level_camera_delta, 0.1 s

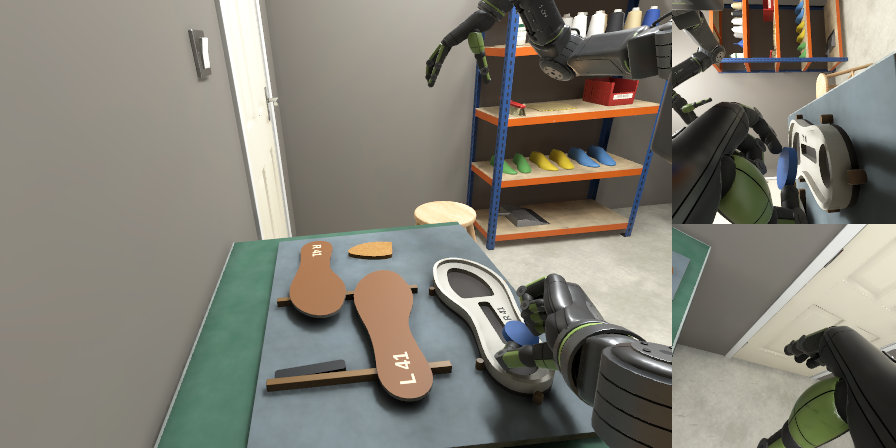R 265 100 922, 0 100 0, -96 0 28, 96, tips 15 -12 123, 21 106 124, 4 106 125, -13 107 122, -28 104 102. L 189 334 369, -43 61 67, -73 21 -65, 21, tips 17 -22 106, 17 -71 108, 6 -45 63, -11 -43 56, -22 -42 51. Base. Camera 394, -3 42 90, 100 8 0

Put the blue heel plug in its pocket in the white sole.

R500500500 L501505494503498502485t501494498i501508497m500500500r500500500l500500500
